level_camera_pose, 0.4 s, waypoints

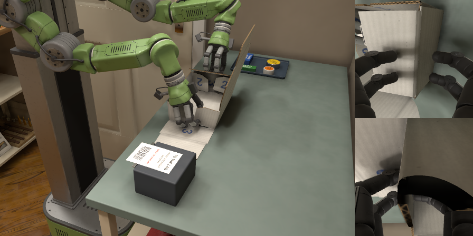R 56 591 857, 39 91 -14, 35 0 94, 0, tips 19 -8 126, 18 4 126, -18 4 130, -18 -10 129. L 125 522 1065, -21 81 -55, 28 59 76, 46, tips 19 32 131, 18 -30 130, -18 -31 130, -18 32 130. Base. Camera 597, 0 55 83, 100 0 0
R514648464539591486535500594000t500500500i500500500m500500500r500500500 L531631516479581445528559576046t500500500i500500500m500500500r500500500 B500500500

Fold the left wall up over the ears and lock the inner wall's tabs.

R514650464540591486535500594000t500510495i500484492m500483486r500516489 L530636511484589458531546583049i500497501m500499501
